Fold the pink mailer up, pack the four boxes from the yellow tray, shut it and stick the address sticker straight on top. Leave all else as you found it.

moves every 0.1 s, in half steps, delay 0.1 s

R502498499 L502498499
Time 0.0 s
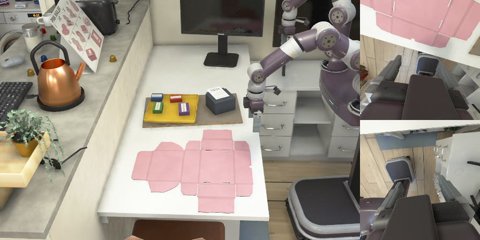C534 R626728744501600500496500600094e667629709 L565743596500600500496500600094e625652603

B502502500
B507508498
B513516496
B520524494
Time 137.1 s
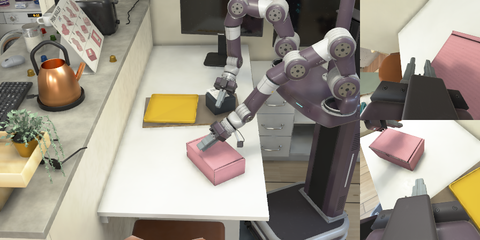C534 R531756654462567436411492545000e553650692 L508760581421559481537569562026e595674591

hold
hold
hold
hold
L495504503
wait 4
R488494511499490510535 L502504495510494501500
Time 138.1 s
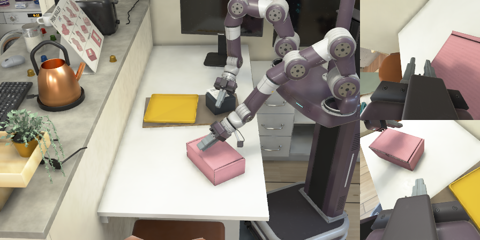C534 R531756654462567436411492545000e553650692 L508760581421559481537570562026e595674591

R476476527498474529500 L512502481526482506500
R470464540499462542500 L520502475543476499500
R473462545499458547500 L522504474556478482500
R477466545501458546500 L523504471556474468500
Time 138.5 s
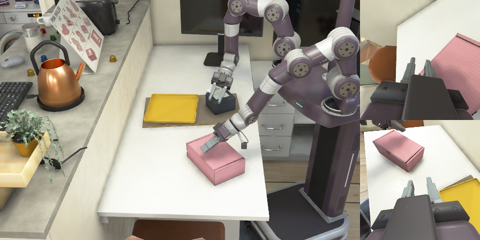C534 R527750660462558428408472527035e554650698 L512759577423563486528553580026e596671588

R479470544503458546500 L525504467547464462500
R483476547503456546500 L524502470541456463500
R487480551504456544500 L523502476536454470500
R489484557506456543500 L522500478529452474500
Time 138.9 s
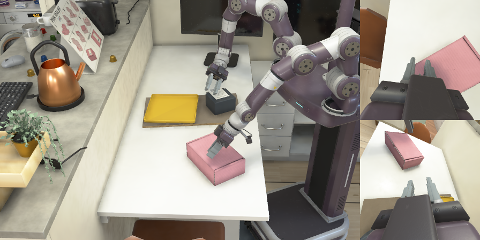C534 R524743669469547417419442497035e556652707 L518759570443582493511516598026e596665582

R493490561506456543500 L524500477526450476500
R497496555506462535500 L520500479521456481500
R497502539504474523500 L512502489514470488500
R495504528503482514500 L506504494508480491500
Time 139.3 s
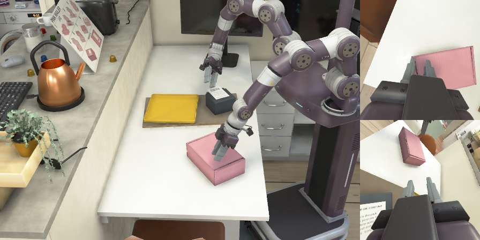C534 R523740681482544412442423473035e556656714 L524759565458590493480498598026e593659579

R496504525502484512500 L504506495507484492500
R496506525502486512500 L504504495507484492500
R496506525502486512500 L501500497505484493500
R497506531503484514500 L496494498508484493500
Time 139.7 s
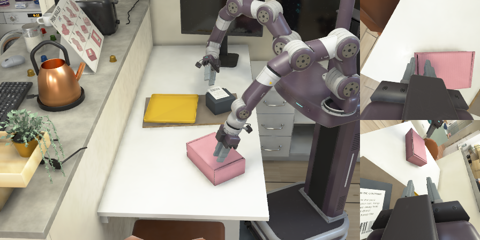C534 R523740686488544411453418466035e555659717 L526759563464593493467495594026e592658578

R499512556506472522500 L503498494510480490500
R501520582509460532500 L514506485509476488500
R501532598512456537500 L511508487504482491500
R502540605512458537500 L502504495
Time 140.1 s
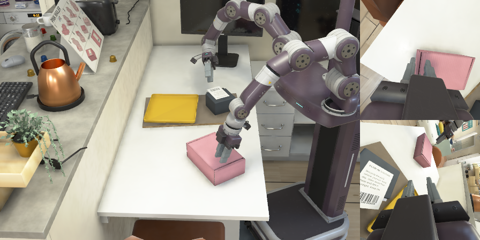C534 R523743699500547412479414454035e554665722 L528759561471595494453492588026e591657577

R505546605510460534500
R508552603509464532500
R508550587508474526500
R508544567506482519500
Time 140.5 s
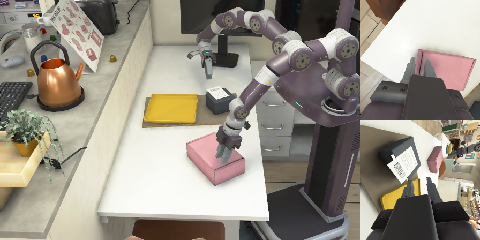C534 R525752721511554417514416447035e553680730 L528759560472596493452492587026e591657577

R503528537504490511500
hold
hold
R493504504500500500500
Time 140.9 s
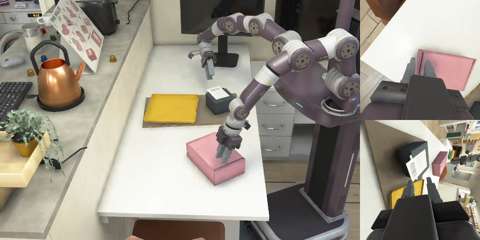C534 R527756727513557418523418447035e554688734 L528759560472596493452492587026e591657577

hold
hold
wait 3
L497502499
L500502500
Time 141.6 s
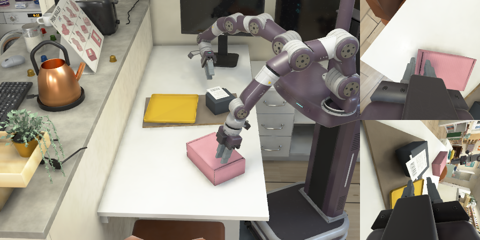C534 R526755727512557418523418447035e554688734 L528759560472596493452492587026e591657577

hold
hold
hold
R494530506 L498504497
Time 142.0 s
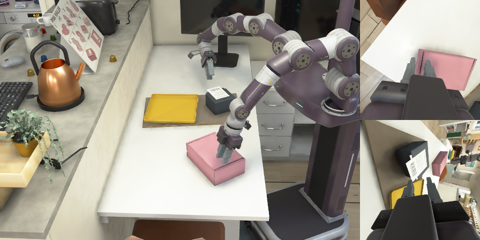C534 R526755727512557418523418447035e554688734 L529758560472596493452492587026e591657577

R495556503500502500500
R499564489
R505556476 L495502503
R512546468
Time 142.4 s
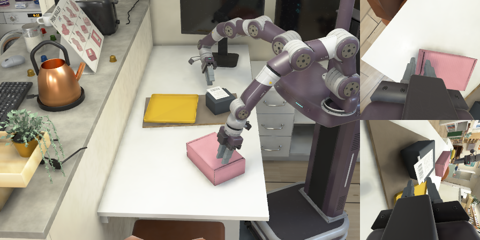C534 R527765725512556418523418447035e554694734 L529758559472596493452492587026e591657576

R512534468500500500485
R504516482
R498502497502500499474
R496494505
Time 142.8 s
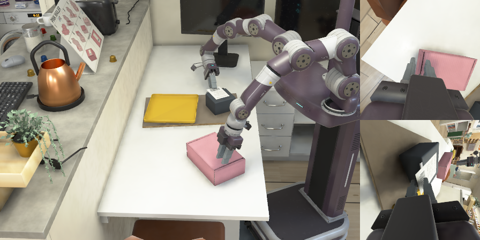C534 R530769719512556418523418447011e554693732 L529758559472596493452492587026e591657576

R496504505
hold
R494514506
R496500505
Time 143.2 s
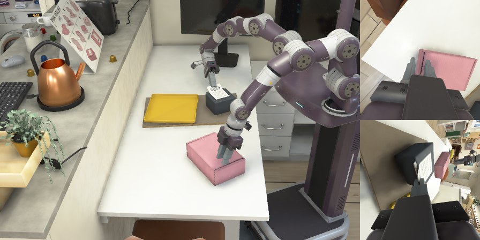C534 R530766719512555417521417448002e554691732 L529759559472596493452492587026e591657576

R497482502
R497464502
R498450497
R499446494
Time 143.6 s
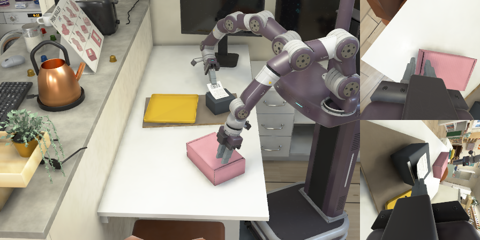C534 R530760718512556418522418447000e554685731 L529758560472596493452492587026e591657576

R499448494
R499448498
R497448502
R495442503
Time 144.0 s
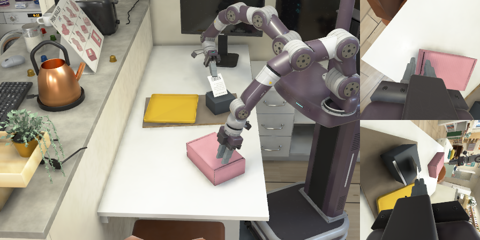C534 R531748717512557419523419446000e556673729 L529758559472596493452492587026e591657576

R495440503
R498464504
R498490504
hold
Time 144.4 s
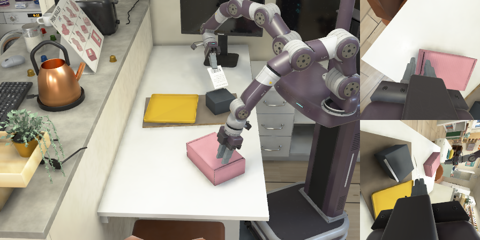C534 R531738717512557419523419446000e557665727 L529758559472596493452492587026e591657576

R495504503
R494504497497500499500
R491506468496504498500
R488510438495506496500
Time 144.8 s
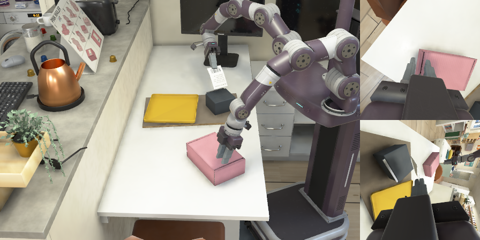C534 R531738715512556418522418447000e557665727 L529758560472596493452492587026e591657576

R485508412495508496500
R484506399494510497500
R483502393493512495500
R484500394493512495500
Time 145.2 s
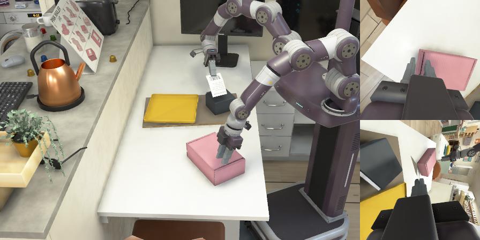C534 R529739695508553415517416449000e555660719 L529758559472596493452492587026e591657576

R484498394491514496500
R485496393491514496500
R487494392493514495500
R489494391493514495500
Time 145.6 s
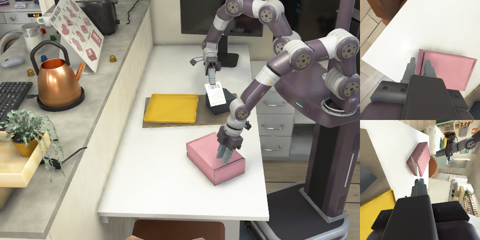C534 R526738672502548412509412453000e553655709 L529758559472596493452492587026e591657576

R492494392493516495500
R493494394493518492500
R495496395493518492500
R497496394494520494500
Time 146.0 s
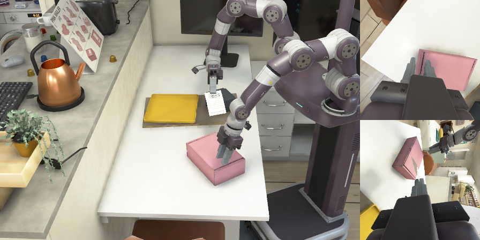C534 R526736648494544410500410456000e552651696 L529758559472596493452492587026e591657577

R500498394496522493500
R504502394498526492500
R507508395499530494500
R509512398502532495500
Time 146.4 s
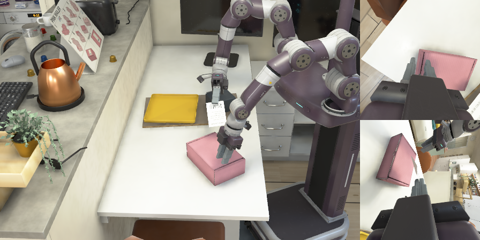C534 R527736625481543412488410459000e554648680 L529758559472596493452492587026e591657577

R511518402504540495500
R512524408508548498500
R510526428511556503500
R505522449512560509500
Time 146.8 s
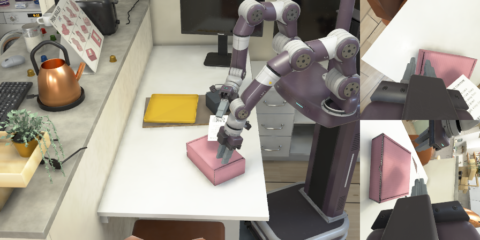C534 R530739604457547423474412461000e562647659 L529758559472596493452492587026e591657577

R504516470508562514500
R500510484504564516500
R501510493501562518500
R502514496496558518500
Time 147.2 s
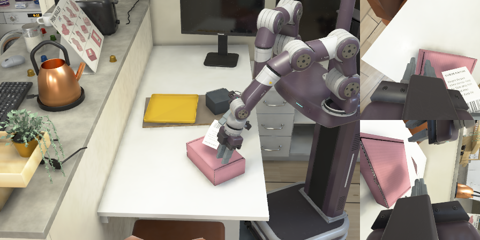C534 R531742597424544452467410471000e577650639 L529758559472596493452492587026e591657577

R500534500494540515500
R496550500494522510500
R494538501
R496516500498502504500
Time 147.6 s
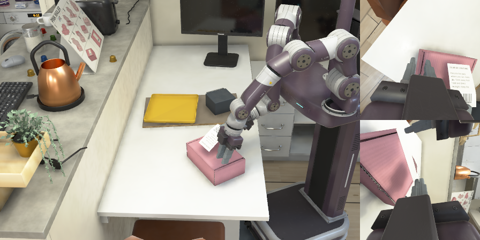C534 R531749596411535471469407482000e584661625 L529758559472596493452492587026e591657577

R497504502498500501500
hold
R497506499 Le520500495
R498520497501504502500
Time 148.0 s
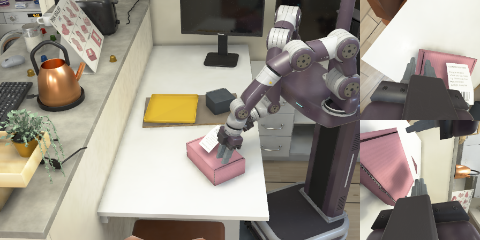C534 R531749596410534471470406483000e584663624 L529758559472596493452492587026e591657577

R498536497503506501500
R496542498
R498544501500502500500
R503542505
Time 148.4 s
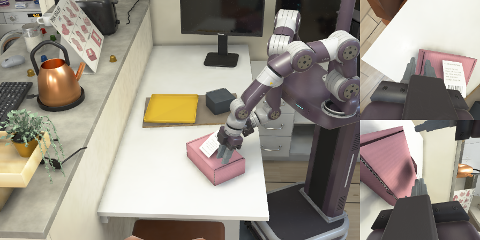C534 R531756595409534474470406483000e585669622 L529758559472596493452492587026e592658577

R509540508 L492504507
R510538510 L478508526497498499500
R507534508 L461514549495498498500
R503528505 L448520571495498498500
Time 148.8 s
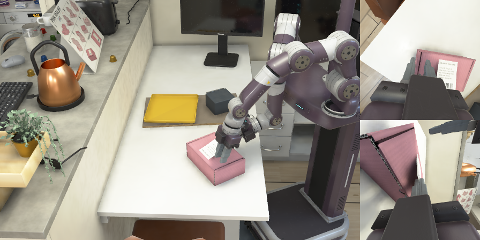C534 R533764597409533475470406483000e586677619 L527759563472596491451493587026e591659578

R499520503 L441522582495500498500
R499512503 L439524583493500499500
L443526578493500499500
L463538556496500500500
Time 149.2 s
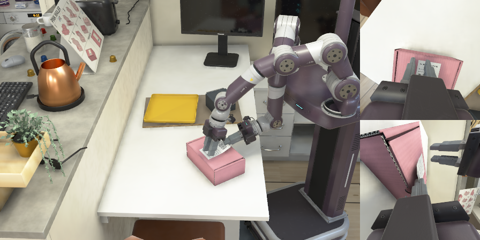C534 R534767597409533475470406483000e586681618 L515763579474595486450499587026e583666587

L483546530498500501500
R496504500 L494538513
L496524505
hold
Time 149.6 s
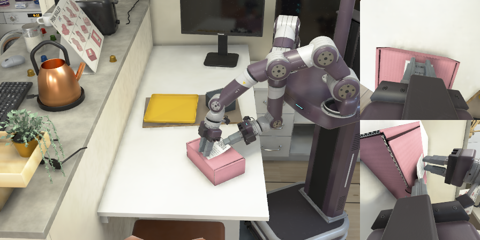C534 R534767597409533475470406483000e586681618 L512770585473595485450500587026e578674592

hold
R497502502500500500513
hold
hold
